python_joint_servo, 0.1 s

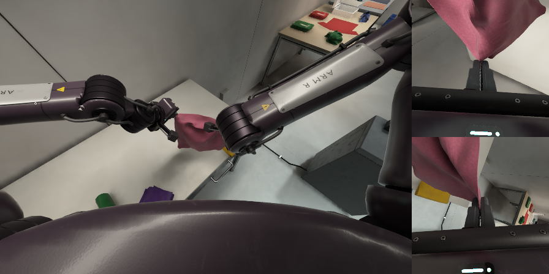R joints 117 18 -119 134 -83 -40 -56, 458 -100 1217, 77 -5 -64, 64 -5 77, 2. L joints 109 57 -113 134 -52 -34 15, 488 126 1221, 66 -21 -72, -39 73 -57, 2. Torso joints 945. Base. Head 0 58. Camera 124 1 1641, 53 0 -85, 0 -100 0
right.servo_j([2.038, 0.310, -2.082, 2.346, -1.453, -0.698, -0.975])
right.gripper.move(0.002)
left.servo_j([1.904, 0.989, -1.968, 2.339, -0.900, -0.586, 0.265])
left.gripper.move(0.002)
torso.move(0.945)
base.move(0.000, 0.000, 0.000)
head.move(0.000, 1.013)

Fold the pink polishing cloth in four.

right.servo_j([2.062, 0.259, -2.079, 2.305, -1.456, -0.608, -0.914])
right.gripper.move(0.003)
left.servo_j([1.891, 0.970, -1.958, 2.239, -0.841, -0.494, 0.150])
left.gripper.move(0.003)
head.move(0.000, 1.012)
